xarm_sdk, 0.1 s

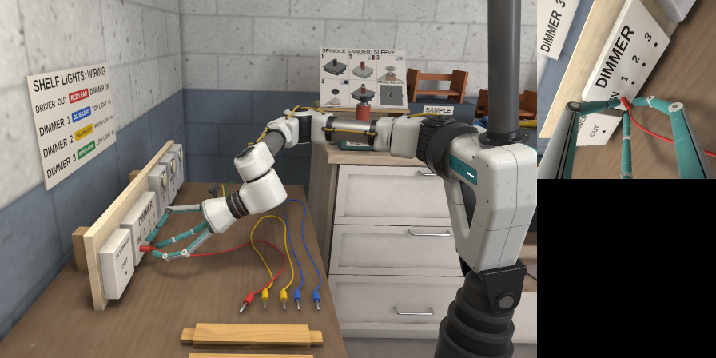R 782 -46 61, 87 1 -49, -49 0 -87, 27, tips 0 -20 199, 17 10 199, -17 10 199. Base. Camera 542 757 529, -2 -94 -35, -100 1 3
arm.set_servo_cartesian([782.3, -46.1, 61.2, -119.0, 0.4, -89.5])
arm.set_gripper_position(129)
arm.move_thumb(0.0, -19.6, 199.5)
arm.move_index(17.3, 10.1, 199.4)
arm.move_middle(-16.8, 10.0, 199.3)
base.move(0.0, 0.0, 0.0)

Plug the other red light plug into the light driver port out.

arm.set_servo_cartesian([758.0, -44.3, 84.5, -124.7, -0.1, -86.5])
arm.set_gripper_position(130)
arm.move_thumb(0.0, -19.3, 199.8)
arm.move_index(17.9, 10.5, 198.9)
arm.move_middle(-16.4, 10.0, 199.3)
base.move(0.2, 0.0, 0.0)
